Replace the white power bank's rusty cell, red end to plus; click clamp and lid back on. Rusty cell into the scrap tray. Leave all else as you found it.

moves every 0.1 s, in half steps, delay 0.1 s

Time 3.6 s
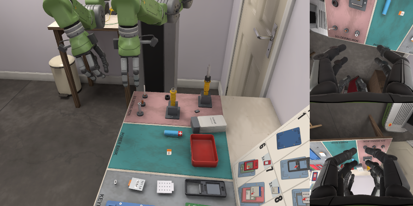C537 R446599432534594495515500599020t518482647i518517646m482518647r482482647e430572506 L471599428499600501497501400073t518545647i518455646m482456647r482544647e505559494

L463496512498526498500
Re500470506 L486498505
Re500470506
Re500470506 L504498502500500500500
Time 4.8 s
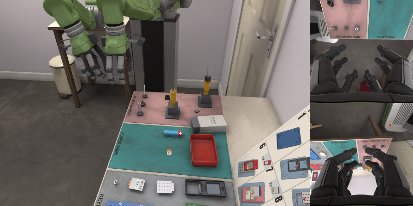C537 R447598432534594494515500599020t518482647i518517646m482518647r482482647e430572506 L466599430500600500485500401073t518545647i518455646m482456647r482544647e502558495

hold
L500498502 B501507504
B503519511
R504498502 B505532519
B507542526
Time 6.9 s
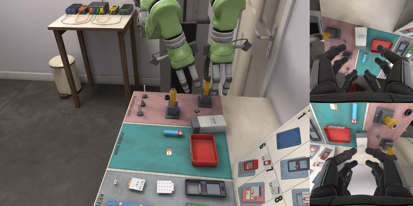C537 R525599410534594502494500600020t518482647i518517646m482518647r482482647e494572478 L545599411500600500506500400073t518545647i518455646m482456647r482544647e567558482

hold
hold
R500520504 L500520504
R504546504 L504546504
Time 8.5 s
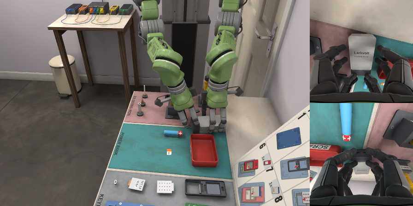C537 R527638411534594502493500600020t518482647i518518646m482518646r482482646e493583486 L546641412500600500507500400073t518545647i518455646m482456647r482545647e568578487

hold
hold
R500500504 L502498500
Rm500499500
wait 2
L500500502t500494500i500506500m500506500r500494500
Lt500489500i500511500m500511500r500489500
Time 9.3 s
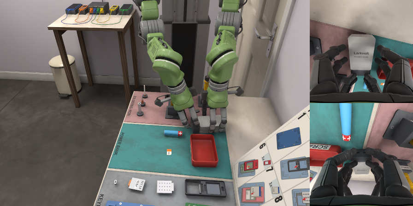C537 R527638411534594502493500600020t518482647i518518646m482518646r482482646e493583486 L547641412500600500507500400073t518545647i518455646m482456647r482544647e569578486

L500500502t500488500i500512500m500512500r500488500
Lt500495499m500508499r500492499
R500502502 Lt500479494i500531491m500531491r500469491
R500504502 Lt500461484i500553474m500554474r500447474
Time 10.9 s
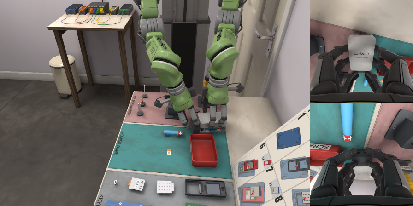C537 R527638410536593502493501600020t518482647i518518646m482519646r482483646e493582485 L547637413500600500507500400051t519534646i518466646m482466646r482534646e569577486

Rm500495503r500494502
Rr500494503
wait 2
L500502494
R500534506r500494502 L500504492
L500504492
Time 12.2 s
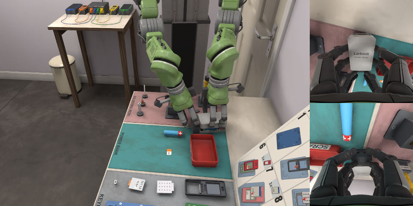C537 R527638411536593502493501600020t518482647i518518646m482518647r482482647e493582485 L547637412500600500507500400051t519534646i518466646m482466646r482534646e568576485

R500504504 L540466502494500502500
R500496504m500498501 L572474510488502503500
R502494506 L595490517490502501500
Rr500499500 L603502519
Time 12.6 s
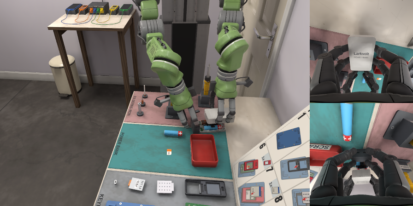C537 R526638411535594503493500600020t518482647i518518646m482516648r482477648e493583486 L557631412499600494506494400051t519534646i518466646m482466646r482534646e575579493

Rm500502499r500502499 L603516517504500498500
Rr500505498 L591526513512500497500
Rm500503498 L560540509512500497500
Rm500502499r500504499 L524550503
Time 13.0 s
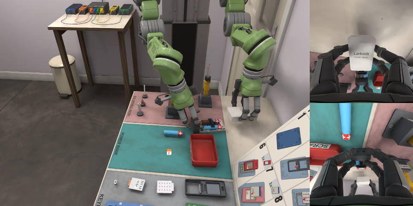C537 R527637411534594502493500600020t518482647i518518646m482517647r482479647e493583486 L578635416499600498506499400051t519534646i518466646m482466646r482534646e582581493

L504546502
L498530502
L498516504
hold
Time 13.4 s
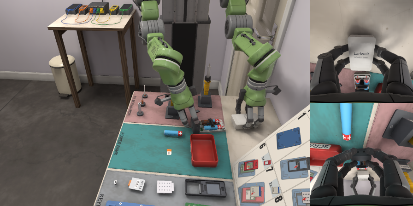C537 R527637411534594502493500600020t518482647i518518646m482518647r482482646e493583486 L579644416500600500506500400051t519534646i518466646m482466646r482534646e582583493

Lt500457480
hold
hold
hold
R500500500
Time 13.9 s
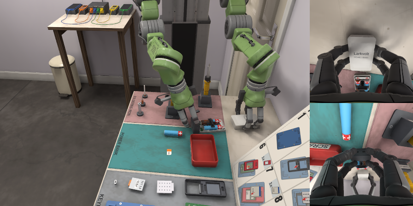C537 R527637411534594502493500600020t518482647i518518646m482518647r482482646e493583486 L579644416500600500506500400051t519534646i518466646m482466646r482534646e582583493

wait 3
Lt500474492i500538486m500537486r500463486
L498500502t500497500i500504500m500504500r500496500
Lt500501500i500499500m500499500r500501500
Lt500501500i500499500m500499500r500501500
Lt500502500i500499500m500499500r500501500
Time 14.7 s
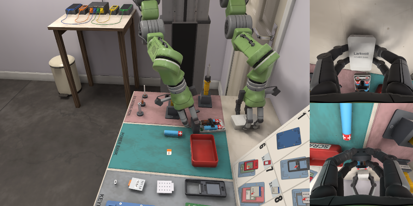C537 R527637411534594502493500600020t518482647i518518646m482518647r482482646e493583486 L579644416500600500506500400057t519536646i518463646m482463646r482536646e582583493

R500498502 L500496504t500502500i500499500m500499500r500502500
L500482504t500508500i500493500m500493500r500508500
L500466502t500508500i500492500m500492500r500509500
L500458502t500505500i500494500m500494500r500506500
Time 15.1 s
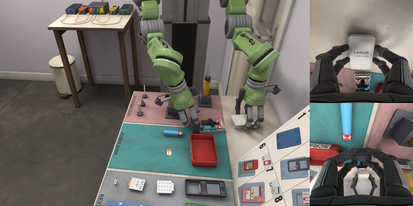C537 R527637411534594502493500600020t518482647i518518646m482518647r482482646e493583486 L579641416500600500506500400068t519542646i518459646m482459646r482542646e582582494

L498462502
L498476500
hold
L500498502
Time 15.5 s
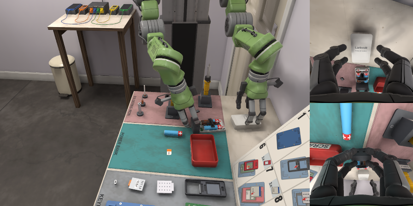C537 R527637411534594502493500600020t518482647i518518646m482518647r482482646e493583486 L579635416500600500506500400072t519544646i518456646m482456646r482544646e582581493

hold
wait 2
L500498504
L500496508
L498496508
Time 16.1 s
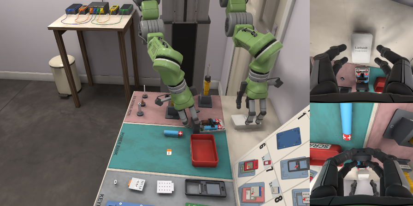C537 R527637411534594502493500600020t518482647i518518646m482518647r482482646e493583486 L579635416500600500506500400072t519544646i518456646m482456646r482544646e582581494

hold
hold
hold
L492494500500488504500t500494500i500506500m500506500r500494500
L482488497498474508500t500488500i500512500m500512500r500488500
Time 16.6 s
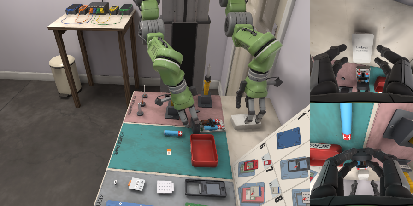C537 R527637411534594502493500600020t518482647i518518646m482518647r482482646e493583486 L579635417500600500507500400071t519544646i518456646m482456646r482544646e582580494

L472482497495460512500t500488500i500512500m500512500r500488500
L466478496495448514500t500488500i500512500m500512500r500488500
L460476494495440516500t500489500i500512500m500512500r500488500e496498506
L458476492493438516500t500489500i500512500m500511500r500488500e496502506
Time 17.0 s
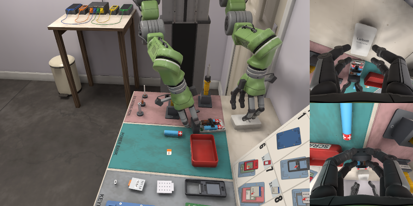C537 R527637411534594502493500600020t518482647i518518646m482518647r482482646e493583486 L573631415492600495539499408044t519530646i518469646m482469646r482531646e581579495

L458478492493438516500t500496500i500506499m500506499r500494499
L456480492493438518500t500481493i500528489m500528489r500472489
L456492494493438516500t500498500i500503500m500503500r500497500
L456500494491438512500t500488496i500517494m500516494r500483494
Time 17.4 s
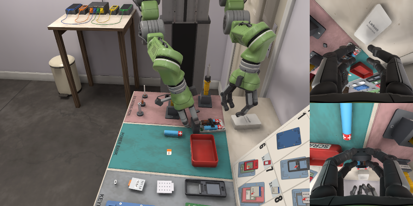C537 R527637411534594502493500600020t518482647i518518646m482518647r482482646e493583486 L563627413485598485576502435011t519515643i518488642m482488642r482512642e579580499

L456508494491438512500t500507504i500489505m500489505r500510505
L456508492491438512500
L456510494492438510500
L460510494494442508500
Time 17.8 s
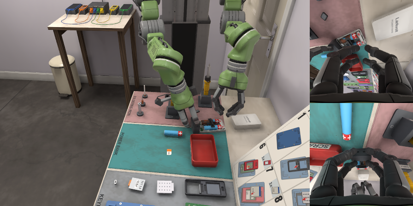C537 R527637411534594502493500600020t518482647i518518646m482518647r482482646e493583486 L554629410487595472597506476019t519518646i518483646m482483645r482516646e576582503

L468508496494456508500r500502501
L478504497496470506500
L490502501498484504500
L496500502498494502500
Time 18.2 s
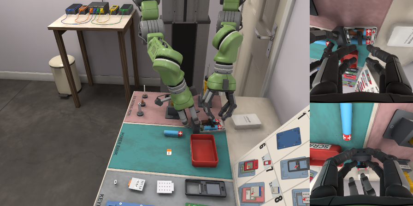C537 R527637411534594502493500600020t518482647i518518646m482518647r482482646e493583486 L548630409492594466599510505023t519519647i518480646m482480646r482520647e574582504

hold
hold
hold
R500500502500498500500 L496514502500498500500
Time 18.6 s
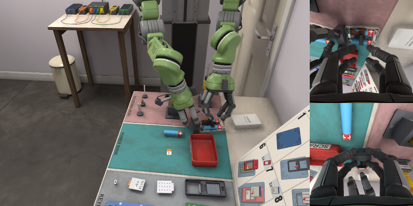C537 R527637411534594502493500600020t518482647i518518646m482518647r482482646e493583486 L548631409492593465599510506023t519519647i518480646m482480646r482520647e574583504

R502500500500496500500 L494528500500496500500
R502500500500496500500 L494538500500494500500
R502500500500496500500 L496540502
R502506502 L498532504
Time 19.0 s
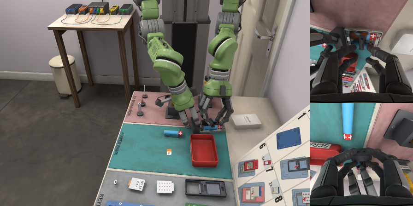C537 R527638410534594503490500600020t518482647i518518646m482518647r482482646e494582485 L547638408494594465599510510023t519519647i518480646m482480646r482520647e574584504

R502512502 L500522502
L500512502
hold
R500510504r500499501 Lt500502500
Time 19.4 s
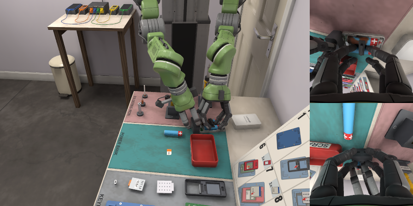C537 R527638410534594503490500600020t518482647i518518646m482518646r482483646e494582484 L547641408494593465599510509022t518518646i518481646m482480646r482520647e574585504

hold
Rm500500501 Lt500499501i500502501m500502501r500497500
R502514504 Lt500497501i500504501m500504501r500494500
R502518504 L500504502m500505500
R504522506r500498501 Lt500495500i500505500m500506500r500494500
R504526506 Lt500494500i500506500m500506500r500494500
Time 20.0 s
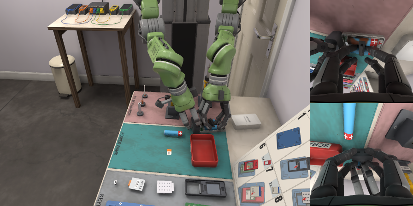C537 R528638410535594503490501599020t518482647i518518646m482519646r482483646e494582484 L547641409494593465599510509016t518516647i518484647m482484647r482514647e573585504

R504530506m500499502r500497502 Li500506500m500506500r500494500
R504532506 Lt500500499i500506500m500506500r500494500
R506536508r500495502 Li500502499m500506499r500494499
R506540508m500499503 Lm500506500r500495500
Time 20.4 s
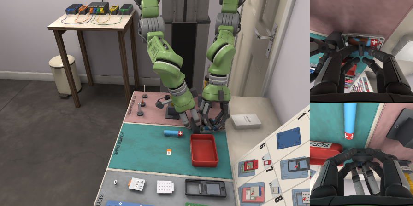C537 R528638410536593503490501599020t518482647i518518646m482519645r482485645e494581483 L547641409494593465599510509012t518515647i518487648m482490647r482508647e573585504

R506544508r500494503 Lt501489496i500514494m500511495r500489495
R507546510r500493503 Lt501473487i500535479m500531479r500469479
R507548510m500498504 Lt501461475i500549460m500545459r500454458
Rr500492504 Lt500458470i500551453m500547453r500452452
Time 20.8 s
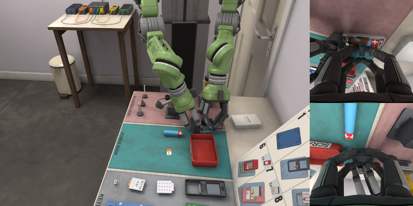C537 R528639409536593503490501599020t518482647i518518646m482518645r482485645e494581483 L546641409494593464599510509008t518514647i518490646m482495645r482505646e573585504

Rm500500505r500491504 L500496498m500547454r500453453
Rr500490505 L500490498t500461471m500546455r500453454
Rm500502506r500489505 L500484496i500552453
Rm500503506r500488505 L500480496
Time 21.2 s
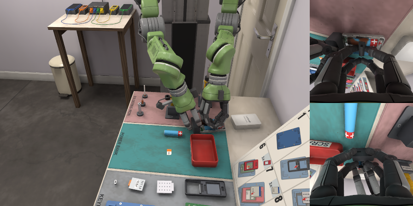C537 R529638409537593502489502599020t518482647i518518646m482516645r482485645e494581483 L547640409494593464599510510006t518512645i518489646m482495645r482504645e573585504

Rm500504506 L502486496t501466478i500548461m500542464r500457462
Rr500488505 L502490494t501471483i500543470m500536472r500463471
R504548508m500507506r500488505 L502494492t501476488i500536478m500530480r500469479
Rm500508506r500487505 Lt500481491i500530484m500524486r500475485
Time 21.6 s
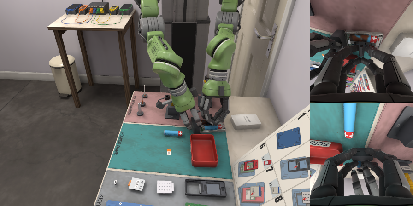C537 R528638410537593502490502599020t518482647i518518646m482514645r482484646e494581483 L547637410494593464599510510007t518512646i518489646m482495645r482504645e573584504

Rm500509506
Rm500509506r500485505
Rm500510506
Rm500511506r500484504
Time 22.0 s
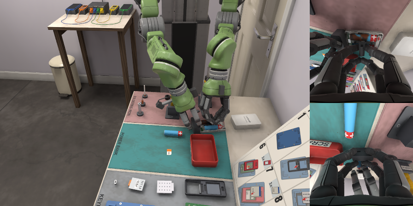C537 R528638409537593502489502599020t518482647i518518646m482515646r482484646e494581483 L546636409494593464599510510008t518513646i518489647m482495645r482504645e573584504

Rm500512506 L500504494
Rr500483504
Rm500513506 L502504492
Rm500514506r500482504 L503506488
Rm500515506 L503508486
L502508490
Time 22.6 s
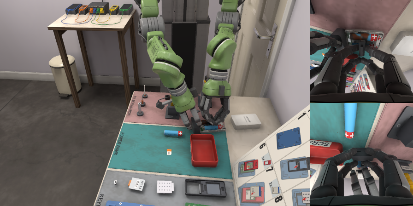C537 R528638409537593502489502599020t518482647i518518646m482515646r482483646e494581483 L547637408494593465599510509008t518513646i518489647m482495645r482504645e573584503

Rm500516506
Rm500516506r500483504
Rm500517506
R503548512r500483505 L502502494
R501540512m500518506r500482505 L502486494
R499528512 L506466494
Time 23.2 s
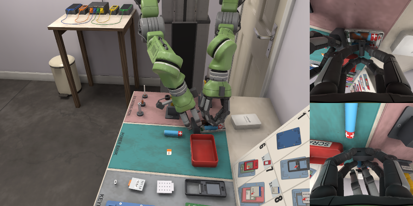C537 R528638409537593502490502599020t518482647i518518646m482516646r482482646e494581483 L547637408494593465599510510008t518513646i518489647m482495645r482504645e573583503

R497518512m500519506 L528462499
R495508512 L556470505
R493496512m500518505 L576480510t500477488i501532481m500528482r500472482
R494482510502504504500m500515503r500490502 L583488512t500479490i501530483m500525485r500475484
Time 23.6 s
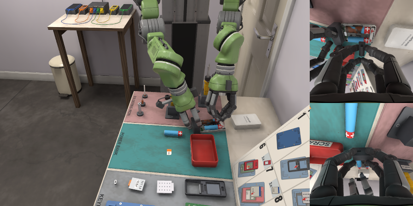C537 R528637410535594503490500600020t518482647i518518646m482525650r482468651e493582484 L557629408493593465599511510008t518513646i518489647m482495645r482504645e577583505

R496462504506518502500m500510501r500510497 L585496514i501530483
R500448496512534503500m500493497r500515496 L583502514i501530483
R502454496518550503500m500486495r500514496 L574514512i501530483
R502466498522560503500m500486496 L560524509498500498500i501530484
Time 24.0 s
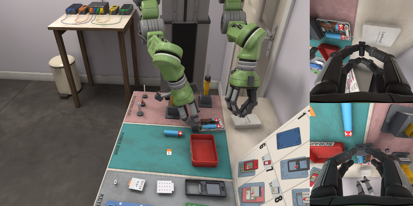C537 R527629409534594503508494599020t518482647i518518646m482530650r482477648e494581483 L573629411493593465599511509008t518513646i518489647m482495645r482504645e582584509

R500480498524564501500m500491497 L536532506i501530484
R498488500524564501500r500502500 L512530503i501530484
R498492502524562501500r500501500 L500524502i501530483
R498492504522560501500 L498516502i502530483
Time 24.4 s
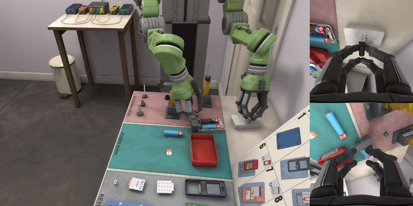C537 R527625409534594503552478583020t518482647i518518646m482519647r482481647e494579482 L580636411494593464599510509008t518513646i518489647m482495645r482504645e583586511

R500494504518548501500 Li502530483
R500496504512534501500 Lt500477488i502532481m500527482r500472482
R500498502506518500500 Lt500473485i501537475m500532477r500467476
L498504502t500477489i502532481m500527483r500472482
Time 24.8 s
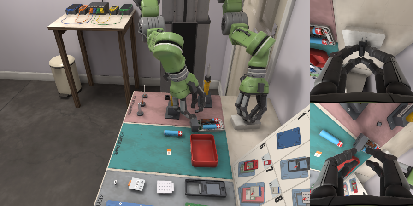C537 R528624409534594503575471559020t518482647i518518646m482519646r482482647e494579482 L579637411494593464599510509008t518513646i518489647m482495645r482504645e583586511

R498500500502502500500 Lt500473485i502537476m500532478r500467477
Lt500470482i501542471m500537472r500463471
Lt500466478i501546464m500540466r500459465
Rt500502500i500499500m500498500r500503500 Lt500470483i501541472m500536473r500463472
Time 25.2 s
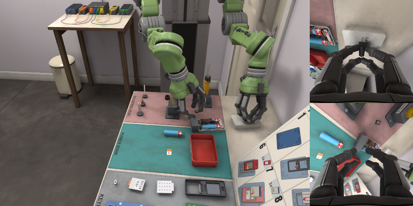C537 R527624409534594504576470557020t518482647i518518646m482519646r482482647e494579482 L579637411494593464599510509007t518513646i518490646m482495645r482504645e583586511

R500498504504514500500t500505500i500496500m500495500r500505500 L500502502t500488495i501518492m500516492r500484492
R500498504510530501500r500505500 L500500502t500501500i500500501m500500501r500500501
R500500502518550501500t500503499i500496499m500496499r500505498 Lt500502500i500499500m500499500r500501500
R500500500526566501500t500514494i500480491m500480491r500522490 Lt500502500i500499500m500498500r500502500
